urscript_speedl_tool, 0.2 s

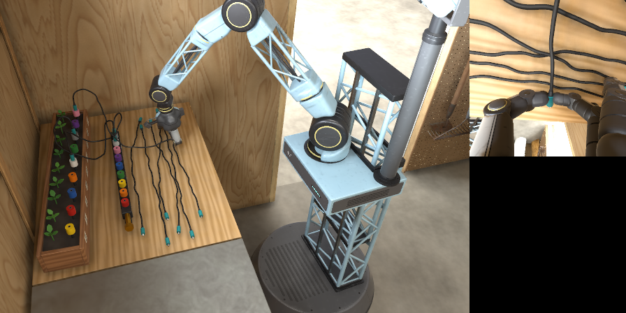R -235 1162 1428, 10 99 13, -43 -7 90, 5, tips 0 -10 156, 30 109 169, 0 18 158, -30 97 175. Base. Camera 2073, 1 66 75, 100 -2 0

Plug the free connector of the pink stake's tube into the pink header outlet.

speedl(in_tool([0.050, 0.048, -0.203, -0.17, 0.43, 0.23]), a=5)
rq_move(255)
set_thumb([0.000, 0.000, 0.000])
set_index([0.000, -0.007, 0.002])
set_middle([0.000, 0.000, 0.000])
set_ring([0.000, -0.010, 0.003])
set_base([0.000, 0.000, 0.00])
